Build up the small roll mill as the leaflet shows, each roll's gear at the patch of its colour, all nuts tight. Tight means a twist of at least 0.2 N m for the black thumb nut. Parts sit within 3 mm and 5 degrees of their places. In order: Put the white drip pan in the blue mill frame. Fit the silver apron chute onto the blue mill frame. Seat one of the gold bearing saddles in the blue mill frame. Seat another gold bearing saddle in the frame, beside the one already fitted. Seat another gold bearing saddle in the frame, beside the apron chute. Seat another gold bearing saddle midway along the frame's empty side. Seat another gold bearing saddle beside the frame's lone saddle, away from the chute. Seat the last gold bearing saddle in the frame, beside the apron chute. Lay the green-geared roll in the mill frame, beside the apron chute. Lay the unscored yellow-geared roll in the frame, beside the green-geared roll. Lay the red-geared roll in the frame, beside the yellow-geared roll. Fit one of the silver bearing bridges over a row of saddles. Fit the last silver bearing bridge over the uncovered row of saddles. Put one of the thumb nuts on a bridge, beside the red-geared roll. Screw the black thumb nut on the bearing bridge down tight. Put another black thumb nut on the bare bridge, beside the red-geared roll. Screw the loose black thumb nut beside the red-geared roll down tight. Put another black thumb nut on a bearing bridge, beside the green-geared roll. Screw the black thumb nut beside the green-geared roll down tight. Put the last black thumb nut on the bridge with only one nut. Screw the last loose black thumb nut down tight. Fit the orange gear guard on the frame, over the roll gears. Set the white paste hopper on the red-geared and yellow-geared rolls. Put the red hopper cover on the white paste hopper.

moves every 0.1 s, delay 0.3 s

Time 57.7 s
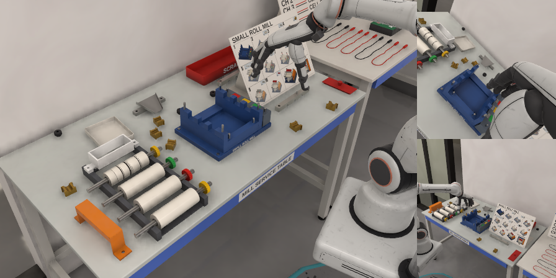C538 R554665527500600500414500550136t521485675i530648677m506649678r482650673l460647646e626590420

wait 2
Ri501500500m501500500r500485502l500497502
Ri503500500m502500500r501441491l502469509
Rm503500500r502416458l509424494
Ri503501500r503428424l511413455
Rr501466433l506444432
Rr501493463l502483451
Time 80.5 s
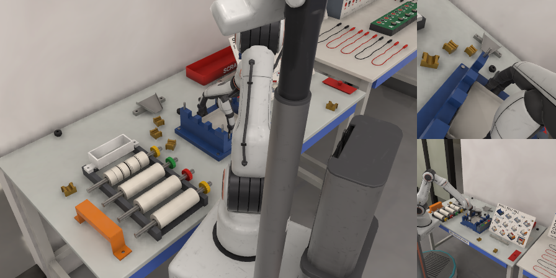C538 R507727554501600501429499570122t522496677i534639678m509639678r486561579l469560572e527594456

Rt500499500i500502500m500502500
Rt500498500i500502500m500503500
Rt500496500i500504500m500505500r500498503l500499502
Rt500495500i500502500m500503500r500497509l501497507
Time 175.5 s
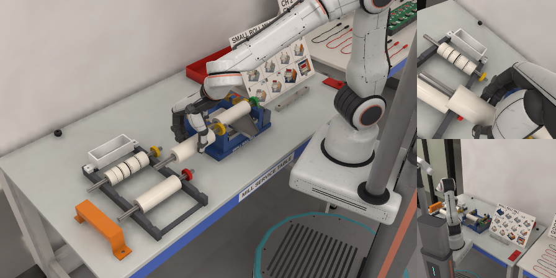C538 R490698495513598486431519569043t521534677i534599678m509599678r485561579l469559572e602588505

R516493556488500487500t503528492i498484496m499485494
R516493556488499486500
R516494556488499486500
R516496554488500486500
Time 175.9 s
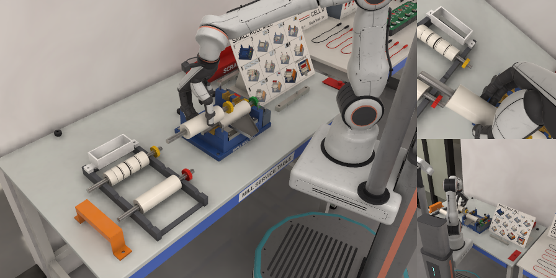C538 R497694518531589467437546563043t521535676i534600678m509600678r485561579l469559572e598589510

R516498553489500487500
R515501548490499488500
R513507540491499489500
R510515528493499492500
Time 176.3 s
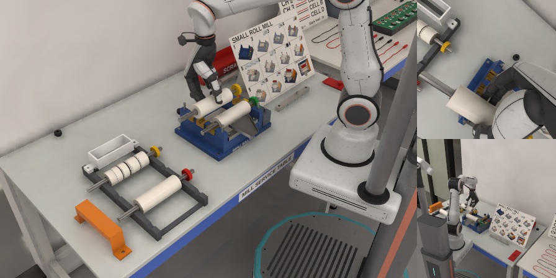C538 R505692541548573451448569551043t521536676i534600678m509601678r485561579l469559572e584593521

R507522518496499494500
R504522509
R502519503500500498500t503525493i498482495m499482494
R501511500
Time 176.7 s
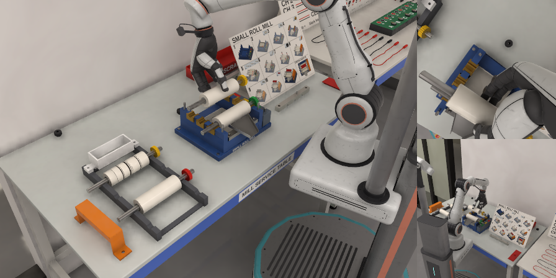C538 R510697556556559443457581541043t521537676i534601678m509601678r485561579l469559572e574600532

hold
R500497500
hold
hold
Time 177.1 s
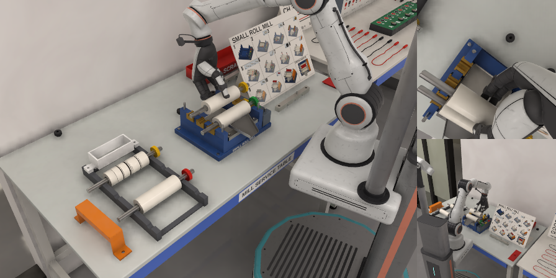C538 R510705558558557442460582540043t521537676i534601678m509601678r485561579l469559572e572602534

R502504499
R502511499501499500500
R502514499
R500511500
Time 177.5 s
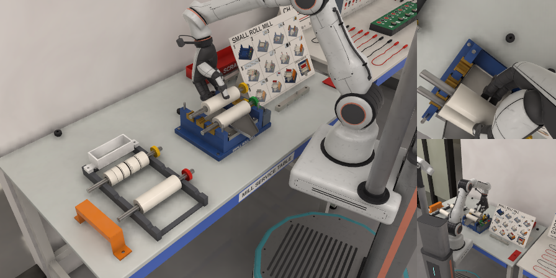C538 R511706558558557442460582541043t522537676i534601678m509601678r485561579l469559572e572602534

R501508500
R501505501
R501501501
hold
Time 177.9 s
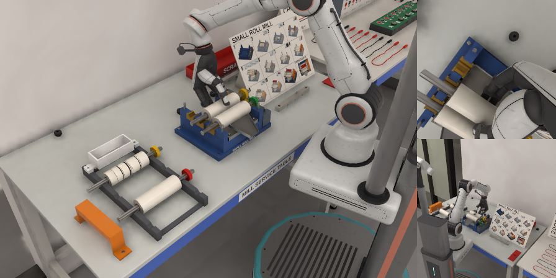C538 R511712557559557443460582541043t522537676i534601678m509601678r485561579l469559572e570604535

R500497500
hold
R501499499t501519495i498486497m500486496
R501499500t500506499i499495499m500495499
R500499500t500499500i500501500m500501500
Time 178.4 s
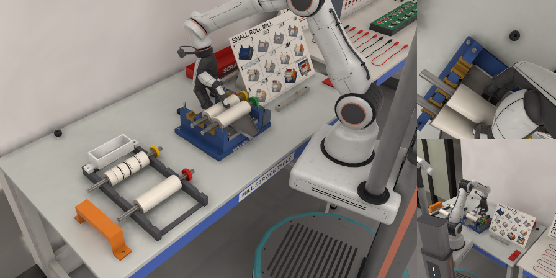C538 R511714558559557443459582541043t522537676i534601678m509601678r485561579l469559572e570604535

Rt500499500i500501500
Rt500498500i500502500m500502500
Rt500498500i500502500m500502500
Rt500493500i500505500m500505500r500499502l500499502
Rt500493500m500504499l501496504
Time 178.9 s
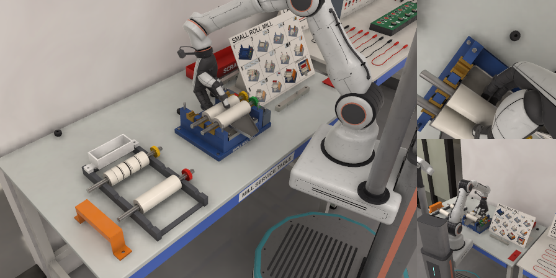C538 R511714557559558443459582541048t521535676i534603678m509604679r485561579l469559572e569604535

Ri500501500m500501499r500497508l500499506
R501498501r500498506l502497506
R496494505r501496506l501499507
R491489509m500499500r501498505l501499506
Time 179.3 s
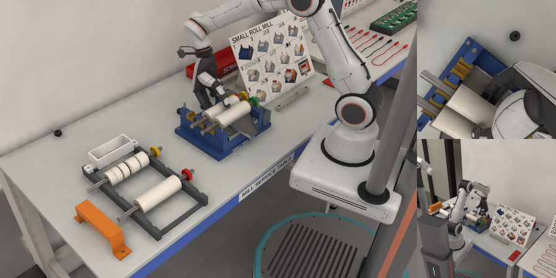C538 R511714557559558443459582541059t521528676i534608678m509608678r485560581l469557574e569604535

R491488510
R493488508r500500503
R497484504r499500502l501500502
R500478500t500502500i500497499m500497500r499501503
